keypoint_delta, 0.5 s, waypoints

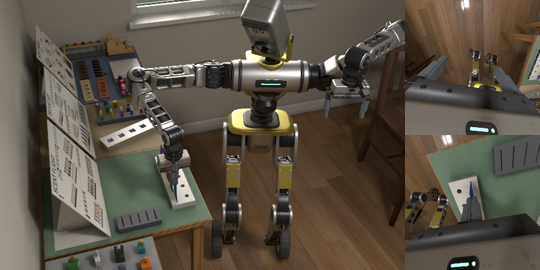R -99 1103 1196, 0 100 0, -95 0 -31, 0. L 481 824 1230, 0 100 0, -100 0 2, 110. Base. Camera 2015, 0 60 80, 100 0 0

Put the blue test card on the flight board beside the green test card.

R500508500500500499500500499 L500500500
